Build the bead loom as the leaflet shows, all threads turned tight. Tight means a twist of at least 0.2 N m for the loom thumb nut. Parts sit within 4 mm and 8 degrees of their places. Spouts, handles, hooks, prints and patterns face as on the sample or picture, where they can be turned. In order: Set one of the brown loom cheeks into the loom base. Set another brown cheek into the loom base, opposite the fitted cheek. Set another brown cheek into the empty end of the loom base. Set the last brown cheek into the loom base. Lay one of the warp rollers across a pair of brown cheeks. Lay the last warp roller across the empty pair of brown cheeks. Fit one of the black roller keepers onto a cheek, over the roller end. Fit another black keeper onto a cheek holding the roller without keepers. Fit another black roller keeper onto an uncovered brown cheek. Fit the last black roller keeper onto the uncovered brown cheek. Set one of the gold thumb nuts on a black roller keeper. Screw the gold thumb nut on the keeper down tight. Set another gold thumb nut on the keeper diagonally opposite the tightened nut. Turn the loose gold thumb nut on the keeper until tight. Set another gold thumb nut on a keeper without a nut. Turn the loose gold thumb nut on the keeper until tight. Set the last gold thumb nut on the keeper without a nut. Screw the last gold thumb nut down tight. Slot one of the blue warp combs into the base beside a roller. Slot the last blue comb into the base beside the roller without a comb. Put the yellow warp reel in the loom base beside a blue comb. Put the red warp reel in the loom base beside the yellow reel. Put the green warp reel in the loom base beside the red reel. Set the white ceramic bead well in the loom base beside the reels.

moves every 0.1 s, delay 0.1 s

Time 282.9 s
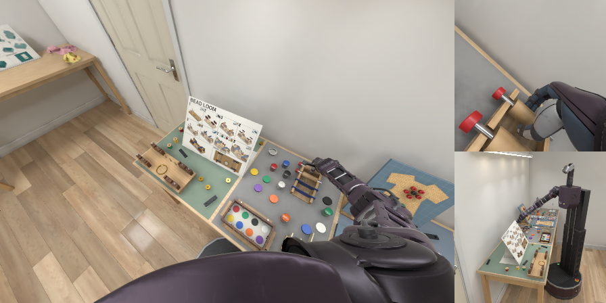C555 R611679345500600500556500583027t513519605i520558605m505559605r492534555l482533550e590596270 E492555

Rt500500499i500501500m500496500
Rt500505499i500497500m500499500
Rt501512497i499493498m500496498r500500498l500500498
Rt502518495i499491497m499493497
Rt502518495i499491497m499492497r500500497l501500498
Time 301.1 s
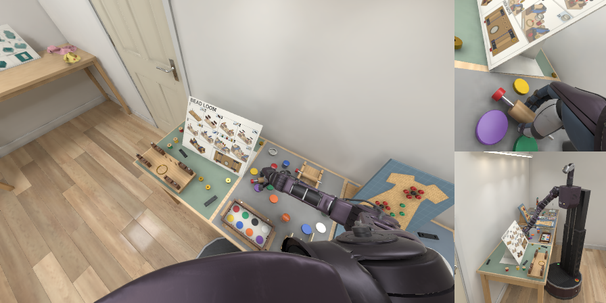C555 R546681331500600500487500599025t512519605i521557606m505558606r492534555l482532550e587603264 E492555

Rt502517495i499491497m500495497r500500497l500500498
Rt502521494i499489497m500492497
Rl501500498
Rr500500498l501501498
Rr500500498
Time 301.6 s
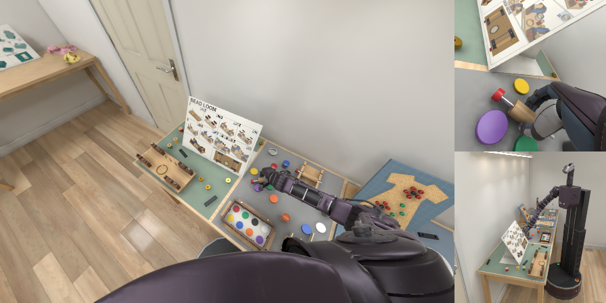C555 R546681331500600500487500599022t512522604i521556606m506558605r492534553l483533548e587603264 E492555

Rr500500498l500500498
hold
Rt503519494r500500498l500500498
hold
R499496500
R499491500i498489497r500501498l500501499
R500482499
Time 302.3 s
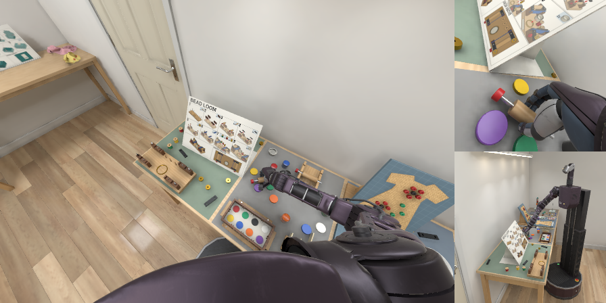C555 R546679331500600500487500599022t512522604i521557606m506558605r492534549l482533544e588603264 E492555

R500474499
R499468500e515482504
R499465500r500501499l500501499
R498464500
R496466500
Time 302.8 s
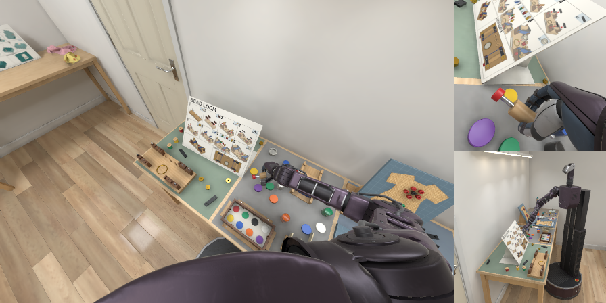C555 R546664331500600500487500599022t512522604i521557606m506558605r492536547l482535543e594595265 E492555

R488471500499498500500
R478477500500495500500
R464485500500492500500
R452492500500490500500
R444497500499488500500
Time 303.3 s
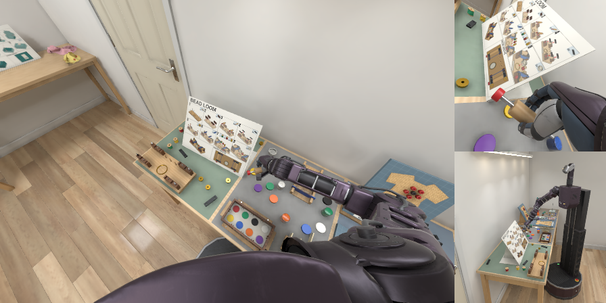C555 R532654331500600500478500597022t512522604i521557606m506558605r492536547l482535543e591596270 E492555

R442499500500487500500e470518521
R441500500500487500500e467516522
R440500499500487501500e464515521
R440500499500487501500
R440499499500487500500
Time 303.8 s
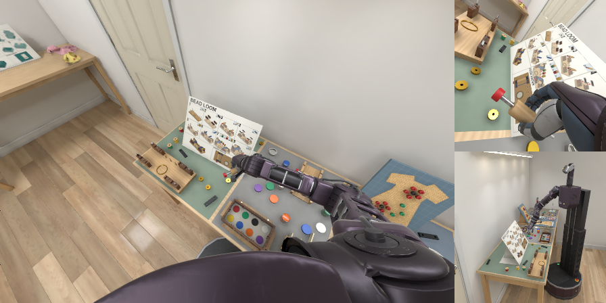C555 R503654331500600499456500590022t512522604i521556606m506558605r492536547l482535543e574604280 E492555

R441499500500487500500
R440499500500487500500
R440500499500487500500
R441499499500487500500e455500518
R441499499501487500500e454497517
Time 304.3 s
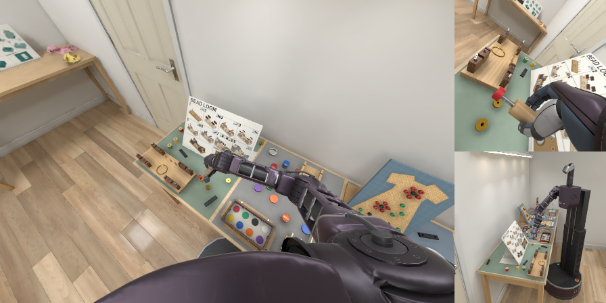C555 R474654331500600499437501578022t512522604i521556606m506558605r492536547l482535543e552607289 E492555

R441499499501487501500e452494514
R441499499500487501500e450492511
R442500499500488500500t504518495m499492497e449490509
R448505499500489500500
R458510499500491500500
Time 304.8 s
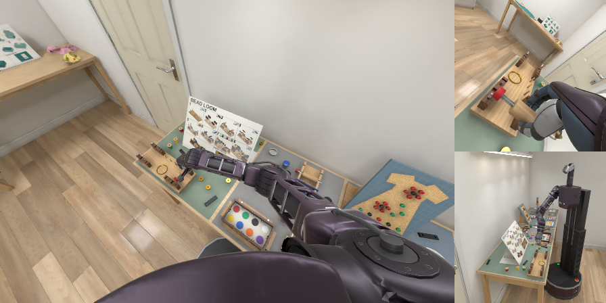C555 R446655331501600499422501563022t514522604i520557606m505557605r492536547l482535543e527603294 E492555

R472518499500494501500e469493499
R485521499501497501500e479494499
R494520499e488496499
R498514500t501519494m500493498e493497500
R500507500500500500500
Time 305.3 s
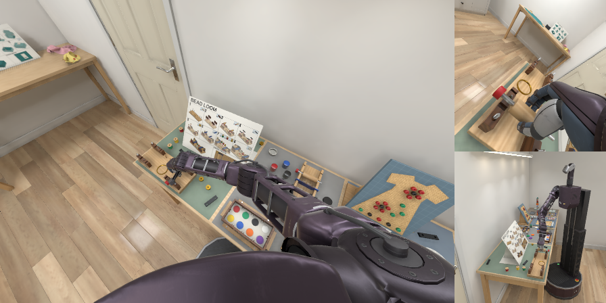C555 R438664331500600500419500558022t514522604i520557606m505557605r492536547l482535543e516600294 E492555

hold
R500500499
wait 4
R501500498
hold
hold
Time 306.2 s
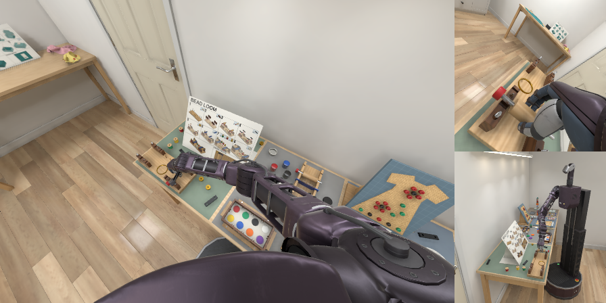C555 R438665331500600500418500558022t513522604i520556606m505557605r492536547l482535543e517600294 E492555

hold
hold
R500500499501501500500
R500502499502502499500e499499500
R500504499e498498501
R500505499e498497502
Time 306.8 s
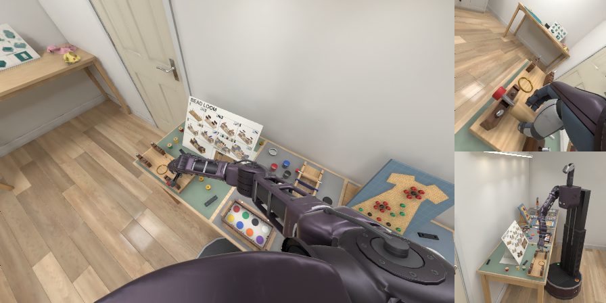C555 R438666331501600501420500559022t513522604i520556606m505557605r492536547l482535543e516600294 E492555

R500505499t501518495
R500504499
R500504499
R499504499
R499504499
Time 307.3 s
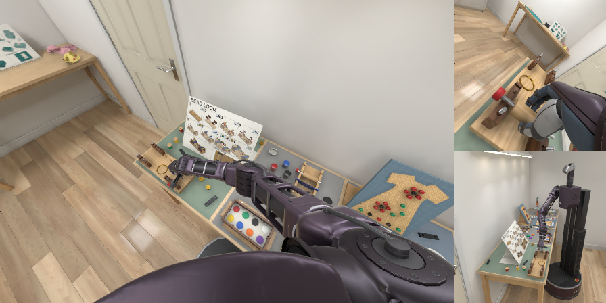C555 R438668331501600501420500559022t512522604i520556606m505557605r492536547l482535543e515600294 E492555

R499504499
R500503499
R500503499
hold
R500502499
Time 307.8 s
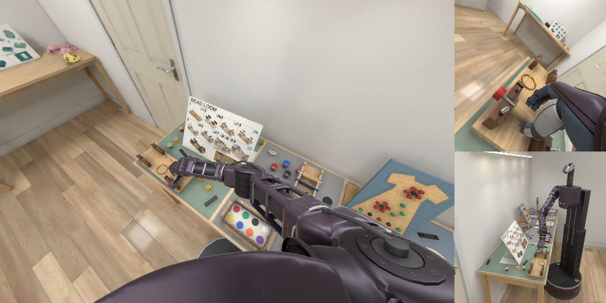C555 R438670331501600501420500559022t512522604i520556606m505557605r492536547l482535543e514601293 E492555

hold
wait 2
Rt501509498i499495499m500496499
R500498500t500499500i500499500m500499500
Rt500498500i500502500m500502500
R500497499t500496500i500504500m500504500
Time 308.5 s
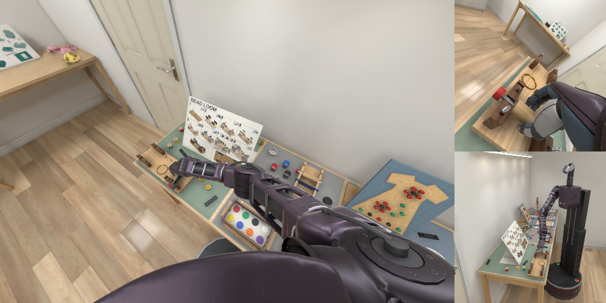C555 R438670331501600501420500559024t512520605i520557606m506558605r492536547l482535543e514600293 E492555

R500494499t500493500i500509500m500508500r500500501l500500501
R500489499i500507500r500497503l500500503
R500481499t500496500i500504500m500503500r500498505l500499502
R500474499500501500500t500499500r500499503l501498504
R502469500r500500502l500499503e514488515
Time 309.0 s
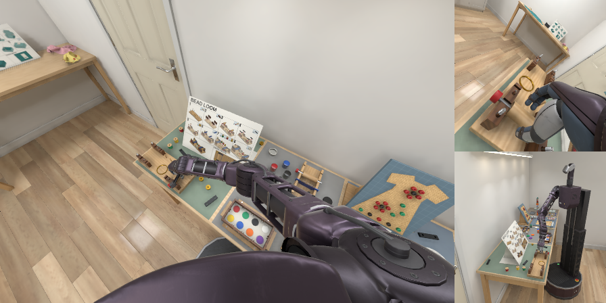C555 R438664331501600501420500559039t512513605i520565606m506565605r492533551l482534545e518599295 E492555

R506469500500502500500r500501503e517487516
R518475500500505500500
R530482500500508500500r500500503l500500501
R544490500500511500500l501499502
R554495500499514500500
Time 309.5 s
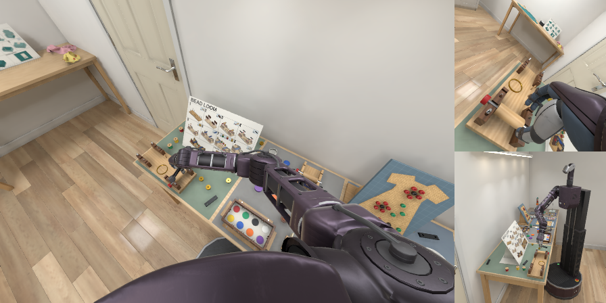C555 R447652331501600502425499566039t512513605i520565606m506565605r492534555l482534548e532597300 E492555

R559499500499515500500
R559500501500516500500e551504491
R559501500500516500500e550501488
R559500500500516500500e548499486
R559500500500516500500e546498484
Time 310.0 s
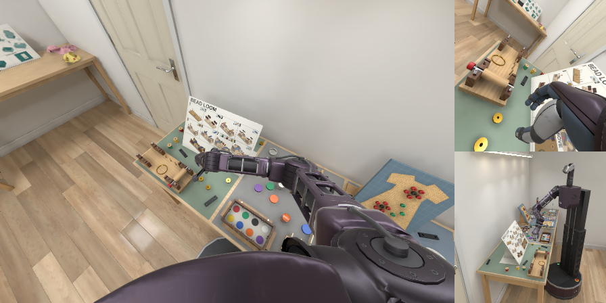C555 R477651332500600501445499584039t512513605i520565606m506565605r492534555l482533550e558600295 E492555

R559501501500516500500e545496483
R559501501500516500500
R560500501500516499500
R559500500500515499500
R559500500499516500500
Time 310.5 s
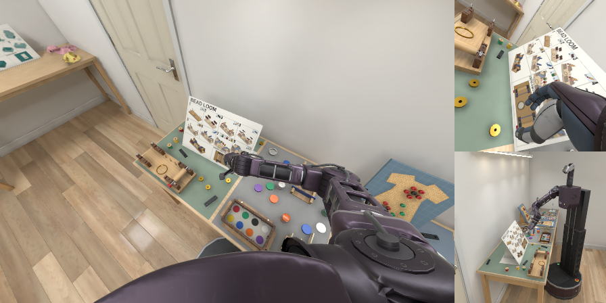C555 R507651332500600501471499596039t512513605i520565606m506565605r492534555l482533550e579596285 E492555

R559500501500516500500e536482480
R559500501500516500500
R559500501500516500500
R559500501500516500500
R559499501500516499500
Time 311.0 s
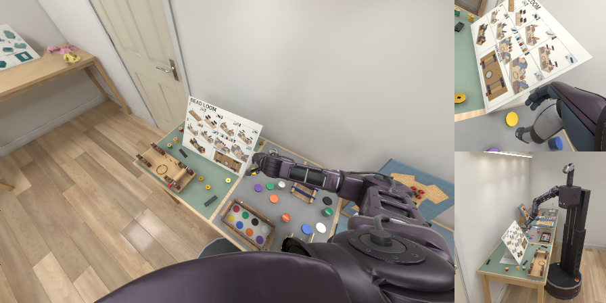C555 R537651333500600501498499600039t512513605i520565606m506565605r492534555l482533550e595587275 E492555

R559499501500516499500
R558500501500516500500
R559500501500516500500e518475486
R559499501500516500500
R559500501499516500500
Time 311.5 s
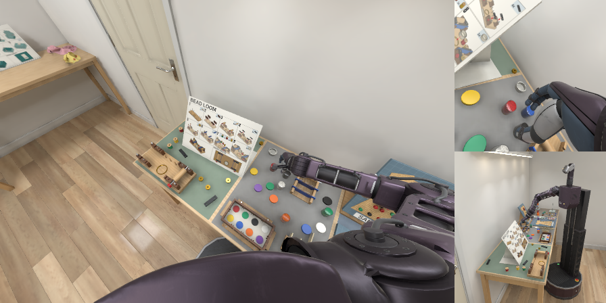C555 R567651334500600501526499597039t512513605i520565606m506565605r492534555l482533550e605575267 E492555

R560500501499516500500
R559500501500515499500
R554503500500514499500
R547508500500513500500
R534516501500510500500
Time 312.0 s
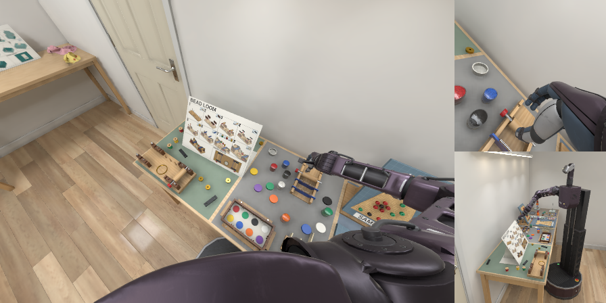C555 R596652334500600500550500587039t512513605i520565606m506565605r492534555l482533550e608569263 E492555

R521525501500506499500
R509531500500503499500
R502532500
R499525499
R499516499
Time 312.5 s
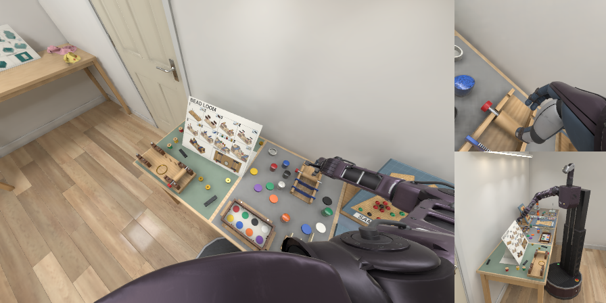C555 R604666335500600500557500582039t512513605i520565606m506565605r492534555l482533550e604579265 E492555

R499507499
hold
R499500500
hold
hold
R498502500
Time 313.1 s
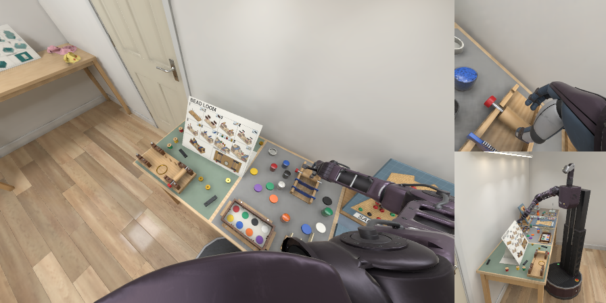C555 R605669335500600500557500582039t512513605i520565606m506565605r492534555l482533550e603581265 E492555

R498506500
R498513500
R499518500e491513506
R498519500e491512506
R499516500
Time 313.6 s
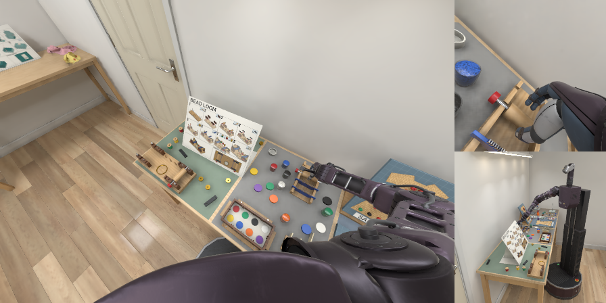C555 R604676335500600500557500582039t512513605i520565606m506565605r492534555l482533550e600585267 E492555

R499511499
R499506499
hold
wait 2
Rt500506500i499493500m500495500
hold
